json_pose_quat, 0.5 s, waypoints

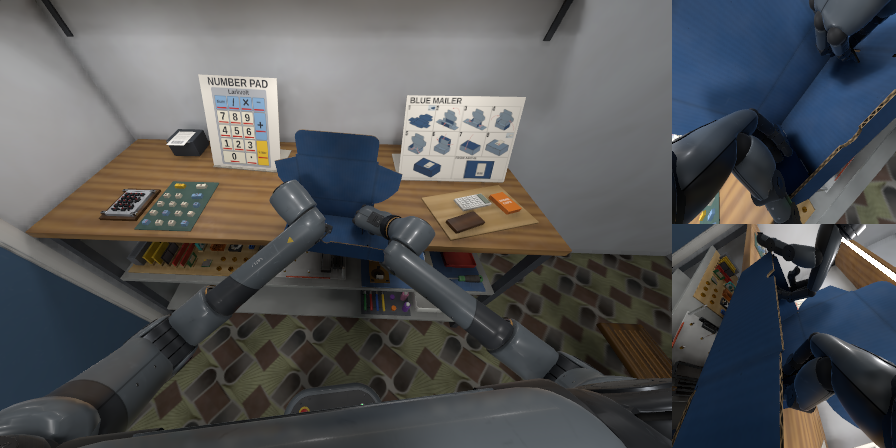R 568 -141 896, 54 -11 -83, 58 77 28, 0, tips 11 39 121, 24 50 125, 6 53 126, -14 43 56. L 562 54 919, 2 29 -96, -94 33 8, 70, tips 7 28 113, 25 -58 123, 6 -59 123, -13 -43 70. Base. Head -6 49. Camera 124 -7 1434, 65 -7 -76, -10 -100 0
{"right": {"position": [0.568, -0.141, 0.896], "rotation": [0.284, 0.337, 0.897, 0.048], "gripper": 0.000, "thumb": [0.011, 0.039, 0.121], "index": [0.024, 0.050, 0.125], "middle": [0.006, 0.053, 0.126], "ring": [-0.014, 0.043, 0.056]}, "left": {"position": [0.562, 0.054, 0.919], "rotation": [0.093, -0.567, 0.810, 0.112], "gripper": 0.070, "thumb": [0.007, 0.028, 0.113], "index": [0.025, -0.058, 0.123], "middle": [0.006, -0.059, 0.123], "ring": [-0.013, -0.043, 0.070]}, "base": [0.000, 0.000, 0.000], "head": [-0.100, 0.862]}

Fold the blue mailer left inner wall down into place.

{"right": {"position": [0.570, -0.142, 0.895], "thumb": [0.018, 0.065, 0.109], "index": [0.023, 0.039, 0.119], "middle": [0.006, 0.033, 0.114]}, "left": {"position": [0.564, 0.054, 0.917], "rotation": [0.093, -0.568, 0.810, 0.113], "gripper": 0.069, "thumb": [0.007, 0.028, 0.112], "ring": [-0.013, -0.043, 0.069]}, "head": [-0.102, 0.862]}
